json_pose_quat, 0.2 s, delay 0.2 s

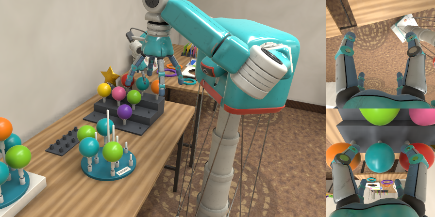R 286 -634 985, -22 -29 -93, 19 -95 26, 112, tips 0 -63 123, 63 0 123, 0 63 123, -62 0 123. L 439 331 1324, 0 0 -100, 0 -100 0, 126, tips 0 73 123, 73 0 123, 0 -73 123, -73 0 123. Base. Camera 622 1058 1602, -25 -87 -43, -97 25 7
{"right": {"position": [0.286, -0.634, 0.985], "rotation": [0.140, 0.979, 0.078, -0.123], "gripper": 0.112, "thumb": [0.000, -0.063, 0.123], "index": [0.063, 0.000, 0.123], "middle": [0.000, 0.063, 0.123], "ring": [-0.062, 0.000, 0.123]}, "left": {"position": [0.439, 0.331, 1.324], "rotation": [0.001, -1.000, -0.001, 0.001], "gripper": 0.126, "thumb": [0.000, 0.073, 0.123], "index": [0.073, 0.000, 0.123], "middle": [0.000, -0.073, 0.123], "ring": [-0.073, 0.000, 0.123]}, "base": [0.000, 0.000, 0.000]}

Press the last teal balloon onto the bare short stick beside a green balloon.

{"right": {"position": [0.275, -0.646, 0.946], "gripper": 0.100, "thumb": [0.000, -0.057, 0.123], "index": [0.057, 0.000, 0.123], "middle": [0.000, 0.055, 0.123], "ring": [-0.055, 0.000, 0.123]}}
